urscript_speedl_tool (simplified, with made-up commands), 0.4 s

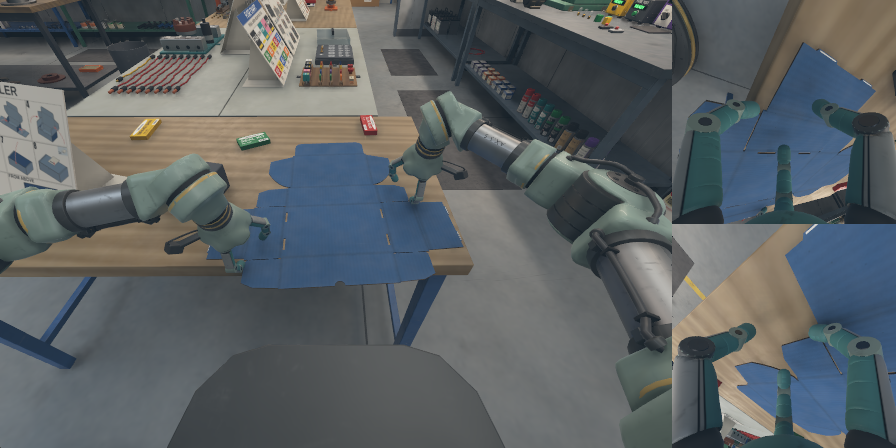R 200 463 586, 0 94 35, -86 17 -47, 70, tips 0 -44 147, 35 20 146, -38 22 146. L -200 464 380, 0 94 34, -87 -17 47, 69, tips 0 44 147, 34 -19 146, -38 -22 146. Base. Head 0 46. Camera 490, 0 72 69, 100 0 0

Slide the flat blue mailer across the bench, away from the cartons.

right: speedl(in_tool([0.089, 0.049, -0.040, 0.00, 0.00, 0.00]), a=5)
right: rq_move(119)
right: set_thumb([0.000, 0.000, 0.000])
right: set_index([0.008, 0.005, 0.001])
right: set_middle([0.000, 0.000, 0.000])
left: speedl(in_tool([0.085, -0.040, -0.029, 0.00, 0.00, 0.00]), a=5)
left: rq_move(121)
left: set_thumb([0.000, 0.000, 0.000])
left: set_index([0.005, -0.004, 0.002])
left: set_middle([0.000, 0.000, 0.000])
set_base([0.000, 0.000, 0.000])
set_head([0.00, 0.00])
